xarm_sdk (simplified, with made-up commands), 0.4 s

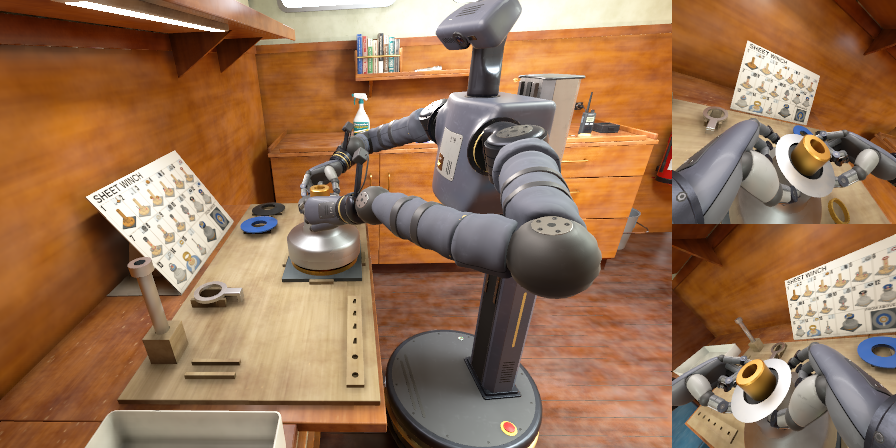R 459 12 184, 2 87 -49, 100 -1 1, 42, tips 12 8 124, 13 84 125, 7 45 64, -10 43 57, -22 41 52. L 458 89 183, -1 -89 -46, -100 1 0, 42, tips 12 -9 124, 12 -87 125, 6 -45 62, -10 -43 56, -22 -42 51. Base. Camera 454 867 510, -4 -90 -43, -100 6 -4
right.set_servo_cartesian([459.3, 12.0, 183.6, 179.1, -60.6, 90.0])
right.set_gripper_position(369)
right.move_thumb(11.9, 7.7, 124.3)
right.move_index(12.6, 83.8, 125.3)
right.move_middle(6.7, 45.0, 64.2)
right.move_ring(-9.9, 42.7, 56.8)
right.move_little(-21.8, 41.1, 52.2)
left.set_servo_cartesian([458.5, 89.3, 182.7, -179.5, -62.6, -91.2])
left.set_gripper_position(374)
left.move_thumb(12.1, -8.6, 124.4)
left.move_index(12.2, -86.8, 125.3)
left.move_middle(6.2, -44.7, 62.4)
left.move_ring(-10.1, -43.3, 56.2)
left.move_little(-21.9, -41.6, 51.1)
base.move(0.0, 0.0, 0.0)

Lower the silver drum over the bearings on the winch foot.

right.set_servo_cartesian([457.8, 14.6, 175.7, 178.3, -61.1, 90.6])
right.set_gripper_position(233)
right.move_thumb(19.8, 14.9, 124.3)
right.move_index(15.0, 78.8, 125.4)
right.move_middle(6.7, 44.4, 64.0)
right.move_ring(-9.9, 43.0, 56.1)
right.move_little(-21.8, 42.1, 51.3)
left.set_servo_cartesian([457.6, 86.3, 175.3, -178.8, -62.9, -91.9])
left.set_gripper_position(240)
left.move_thumb(21.6, -22.0, 123.9)
left.move_index(15.1, -72.1, 125.0)
left.move_middle(6.2, -44.7, 62.3)
left.move_ring(-10.6, -42.9, 56.4)
left.move_little(-21.5, -41.6, 51.1)
